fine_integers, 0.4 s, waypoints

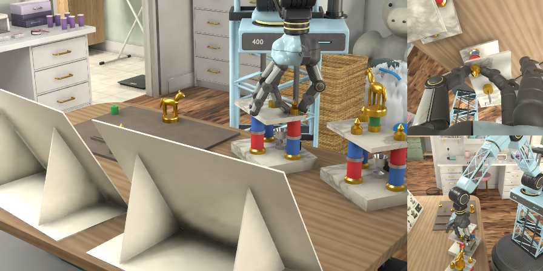R 755 49 168, 0 0 -100, 17 -99 0, 20, tips 0 -22 175, 30 102 173, 0 21 178, -30 96 176. Camera 2351 1 659, -94 -10 -34, -10 99 -2
75503,4931,16806,-31253,-2688,-33,1952,0,-2194,17509,3034,10238,17303,0,2087,17795,-3034,9560,17607

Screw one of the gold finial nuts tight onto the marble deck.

75339,4953,16878,-30611,-6866,-16,2229,0,-2381,17513,3034,10495,17194,0,2160,17783,-3034,9572,17575
